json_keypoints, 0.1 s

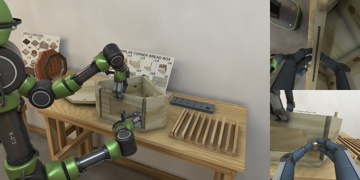R 610 -218 98, 96 27 -2, 27 -94 19, 11, tips 0 -15 144, 12 12 146, -12 14 146. L 620 -117 165, 0 0 -100, 96 28 0, 13, tips 0 17 145, 12 -13 146, -12 -13 146. Base. Camera -91 -815 654, 69 59 -42, 66 -75 2
{"right": {"points": [494.3, -251.0, 100.1, 605.4, -203.4, 95.1, 613.9, -232.7, 101.0], "thumb": [0.0, -15.0, 144.4], "index": [11.5, 12.5, 145.9], "middle": [-11.5, 13.7, 146.3]}, "left": {"points": [620.4, -117.2, 284.6, 636.3, -112.4, 164.6, 604.2, -121.8, 164.7], "thumb": [0.0, 17.2, 145.1], "index": [11.5, -13.3, 146.3], "middle": [-11.5, -13.4, 145.9]}, "base": [0.0, 0.0, 0.000]}

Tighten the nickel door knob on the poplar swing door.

{"right": {"points": [494.2, -251.8, 100.8, 607.1, -209.9, 103.0, 611.8, -226.8, 93.4], "thumb": [0.0, -1.7, 139.0], "index": [11.5, 0.6, 141.1], "middle": [-11.5, 0.7, 141.3]}, "left": {"points": [620.3, -117.0, 285.3, 629.9, -114.2, 165.2, 610.7, -119.8, 165.3], "thumb": [0.0, 1.9, 139.1], "index": [11.5, 0.7, 141.3], "middle": [-11.5, 0.6, 139.9]}}
